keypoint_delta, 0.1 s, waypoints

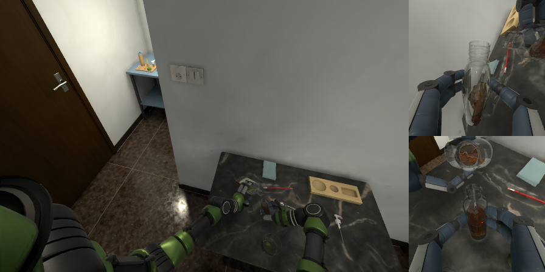R 303 887 350, -31 75 59, 86 -4 50, 30, tips 0 -24 144, 12 24 146, -12 23 146. L 240 850 440, 71 12 70, 25 88 -40, 36, tips 0 27 144, 12 -27 147, -12 -27 147. Base. Camera 982, 0 72 69, 100 0 0

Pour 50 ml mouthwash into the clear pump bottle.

R498499495509494513484495499t500533484i500473489m500474489 L495497509502491497503524495t500468486i500528489m500528489 B500500500
